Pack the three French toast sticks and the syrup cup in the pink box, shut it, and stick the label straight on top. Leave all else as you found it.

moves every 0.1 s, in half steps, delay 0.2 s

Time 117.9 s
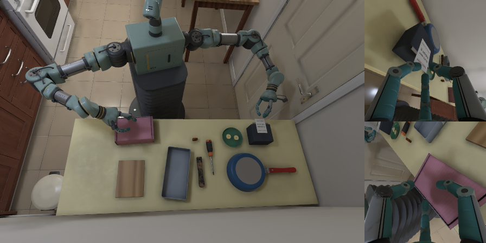C565 R454730347570571504430570490052t500466647i530517646m471517647e354696382 L645742372470538412500408461020t500518646i515491647m485491646e625703481

hold
hold
hold
L496496500
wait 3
L489514498
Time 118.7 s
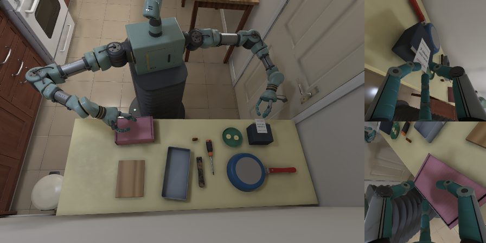C565 R454730347570571504430570490052t500466647i530517646m471517647e354696382 L645741372469538413500408461020t500518646i515491647m485491646e625703481

L483530492
L479536482
L487526475500498500500
L489514469
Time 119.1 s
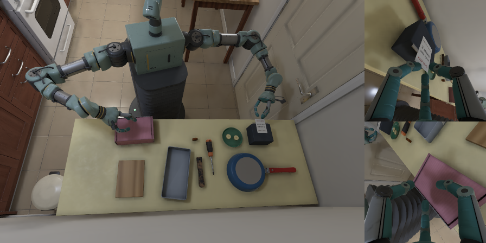C565 R454730347570571504430570490052t500466647i530517646m471517647e354696382 L643746371470538412500408461018t500518646i514493645m485491646e625704480

L494504468
L499498479
hold
hold
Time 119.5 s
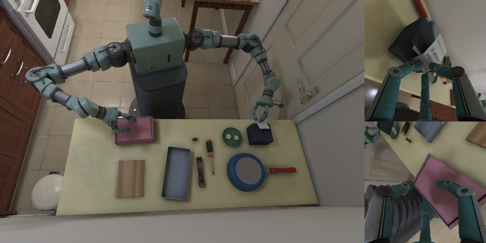C565 R454730347570571504430570490052t500466647i530517646m471517647e354696382 L642748366470538412500408460019t500517646i515491646m485491646e625706476

hold
hold
hold
L499494506
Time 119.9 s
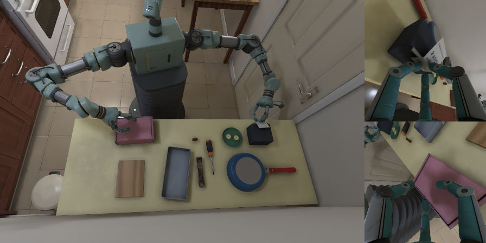C565 R454730347570571504430570490052t500466647i530517646m471517647e353696382 L642748365470538412500408461019t500518646i515491647m485491646e625706476

L498492508
L499488510
L497488509
L498484508
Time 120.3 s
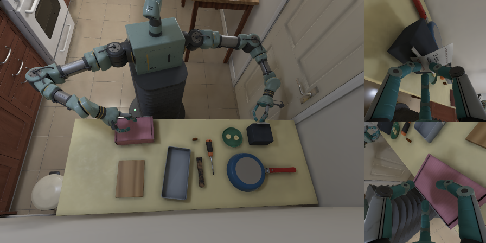C565 R454730347570571504430570490052t500466647i530517646m471517647e353696382 L642747366470538412500408461019t500518646i515491647m485491646e625706477

L499482510
L500480512
L499480513
L496482517
